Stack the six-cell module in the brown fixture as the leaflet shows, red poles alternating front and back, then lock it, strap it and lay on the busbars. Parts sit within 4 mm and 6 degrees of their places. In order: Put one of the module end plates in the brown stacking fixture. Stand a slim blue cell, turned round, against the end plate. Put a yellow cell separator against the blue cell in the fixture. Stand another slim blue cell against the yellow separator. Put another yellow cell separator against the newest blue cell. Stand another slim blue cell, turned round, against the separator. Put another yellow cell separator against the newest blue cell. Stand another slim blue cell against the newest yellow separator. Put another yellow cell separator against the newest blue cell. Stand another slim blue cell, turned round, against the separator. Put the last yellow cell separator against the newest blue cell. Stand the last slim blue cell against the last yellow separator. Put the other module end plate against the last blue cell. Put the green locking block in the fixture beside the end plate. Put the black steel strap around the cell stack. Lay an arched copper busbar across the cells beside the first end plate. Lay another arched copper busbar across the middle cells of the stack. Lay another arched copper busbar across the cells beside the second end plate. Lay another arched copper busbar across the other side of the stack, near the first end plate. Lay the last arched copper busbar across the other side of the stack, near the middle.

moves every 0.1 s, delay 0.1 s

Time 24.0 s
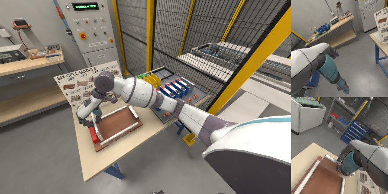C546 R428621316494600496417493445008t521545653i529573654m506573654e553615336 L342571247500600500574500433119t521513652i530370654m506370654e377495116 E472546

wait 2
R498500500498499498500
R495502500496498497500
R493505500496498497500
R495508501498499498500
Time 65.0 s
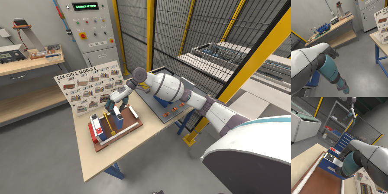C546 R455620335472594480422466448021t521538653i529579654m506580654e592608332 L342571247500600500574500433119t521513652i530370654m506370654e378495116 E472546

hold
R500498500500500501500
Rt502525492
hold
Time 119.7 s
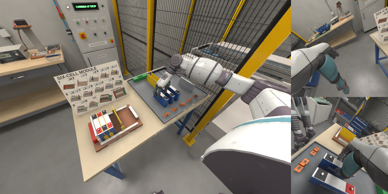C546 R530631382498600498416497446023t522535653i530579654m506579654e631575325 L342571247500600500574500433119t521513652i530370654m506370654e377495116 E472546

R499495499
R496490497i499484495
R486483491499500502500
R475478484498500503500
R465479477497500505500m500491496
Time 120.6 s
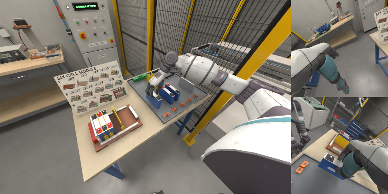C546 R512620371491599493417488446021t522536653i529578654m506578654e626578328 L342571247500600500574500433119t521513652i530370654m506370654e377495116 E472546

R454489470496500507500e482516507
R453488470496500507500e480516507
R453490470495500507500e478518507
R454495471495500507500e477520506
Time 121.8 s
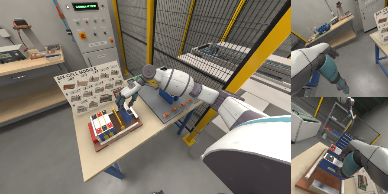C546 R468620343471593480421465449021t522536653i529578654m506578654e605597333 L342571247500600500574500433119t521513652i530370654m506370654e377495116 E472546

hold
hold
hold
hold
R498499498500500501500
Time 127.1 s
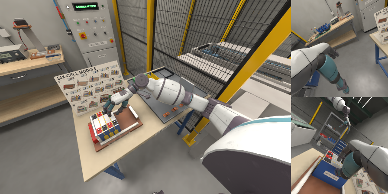C546 R452621333457586473429449452029t521533653i529582655m506583655e596609330 L342571247500600500574500433119t521513652i530370654m506370654e378495116 E472546

R522486535505501497500e511478510
R526489541505501497500
R527491544505501497500i501501500
R527494545506501496500
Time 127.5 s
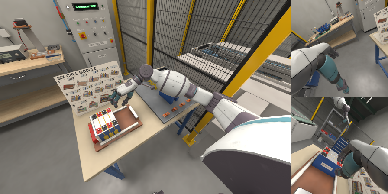C546 R460616347460589479426455450030t521532653i529582655m506583655e600601333 L342571247500600500574500433119t521513652i530370654m506370654e377495116 E472546

R527495545506501496500
R527495545506501496500e508482507
R528497545506501496500e507483506
R528497546506501496500e505484506
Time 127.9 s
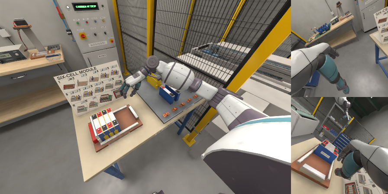C546 R472614366464592487423463448030t521532654i530583655m506583655e603595335 L342571247500600500574500433119t521513652i530370654m506370654e377495116 E472546

R528499546506501496500e503486505
R527501545506501496500e502488506
R527502545506501497500e500489506
R527504545506501496500e499490506
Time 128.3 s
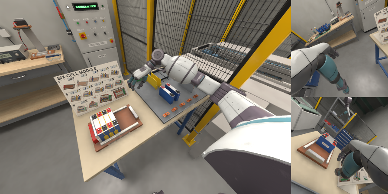C546 R483614385468595495421470446030t521533654i530583655m506583655e605589338 L342571247500600500574500433119t521513652i530370654m506370654e377495116 E472546

R527503546506502496500e497489506
R528505546506502496500e496490507
R528505546507501496500
R528507546507501496500
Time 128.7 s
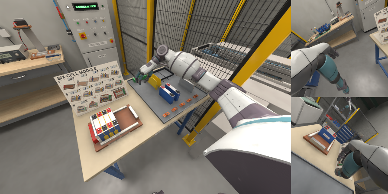C546 R495616404472596503419478446030t521533654i530583655m506583655e604586340 L342571247500600500574500433119t521513652i530370654m506370654e377495116 E472546

R527506547507501496500
R528507546506502496500
R527508546506502496500
R525511541506501496500e488490509
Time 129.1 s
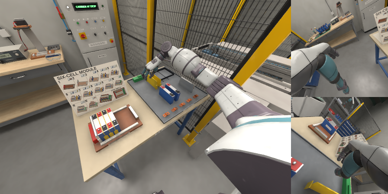C546 R506618422476597511418486445030t521533654i530583655m506583655e600583343 L342571247500600500574500433119t521513652i530370654m506370654e377495116 E472546

R520512535505501497500e489491508
R514511525504501497500
R508510516503501498500
R504506508
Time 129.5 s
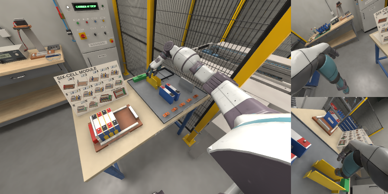C546 R514623435480597516417491445030t521533654i530583655m506583655e595580347 L342571247500600500574500433119t521513652i530370654m506370654e377495116 E472546

hold
hold
hold
hold
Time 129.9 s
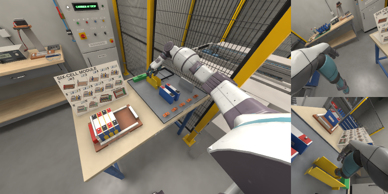C546 R515624437480596517416493446030t521533654i530583655m506583655e594580347 L342571247500600500574500433119t521513652i530370654m506370654e377495116 E472546

hold
Rt500505500i500497500m500496500
Rt500506500i500495500m500494500
Ri500495500
Rt500503499i500498499m500499499
Rt500508498i499496499m500498499
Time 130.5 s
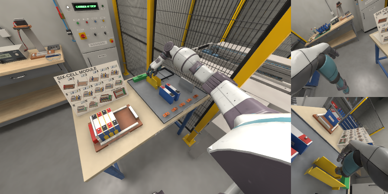C546 R515624437480597517416493446020t521538654i530579655m506578655e594580347 L342571247500600500574500433119t521513652i530370654m506370654e377495116 E472546

Rt500501500i500499500m500499500
R500503500t500498501
R500506500
R500511500t500498500
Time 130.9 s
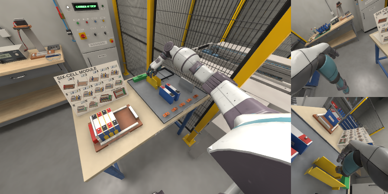C546 R515624437480596517416493446016t521541653i530577654m506577654e594580347 L342571247500600500574500433119t521513652i530370654m506370654e377495116 E472546

R500516501501500500500
R500517501
R500514500
R500508500
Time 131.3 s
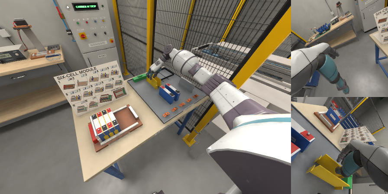C546 R515630437480596518416493445018t521539653i530577654m506577654e593582347 L342571247500600500574500433119t521513652i530370654m506370654e377495116 E472546

hold
hold
hold
hold
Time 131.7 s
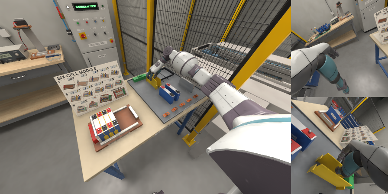C546 R515632437480596518416493445018t521539653i530577654m506577654e593583346 L342571247500600500574500433119t521513652i530370654m506370654e377495116 E472546

hold
Rt500503500i500498500m500497500
Rt500505500i500496500m500495500
Rm500495500
Rt500504500i500496500m500495500
Rt500504500i500496500m500495500
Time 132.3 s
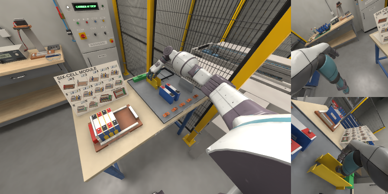C546 R515632437480596518416493445009t522543653i530573654m506572655e593583346 L342571247500600500574500433119t521513652i530370654m506370654e377495116 E472546

Rt500504500i500496500m500495500
Rt500504500i500496500m500495500
Rt500499500i500495500m500499500
Ri500495500
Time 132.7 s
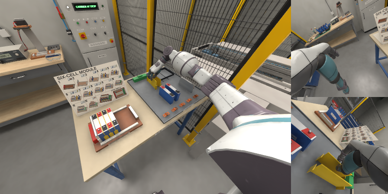C546 R515632437480596518416493445001t522546653i530569655m506567655e593583346 L342571247500600500574500433119t521513652i530370654m506370654e377495116 E472546

Rt500504499i500499499m500498499
Rt501510497i499498498m500496498
Rt501515496i499496498m501495498
R500498499t501512496i500494498
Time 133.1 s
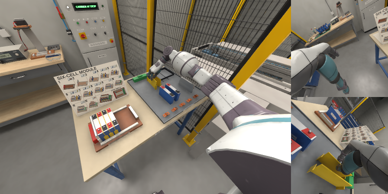C546 R515632437480596518416493445000t522547653i530568654m505566654e593583346 L342571247500600500574500433119t521513652i530370654m506370654e377495116 E472546

R499494498
R496489492i500493497
R490484482499500501500
R484482471
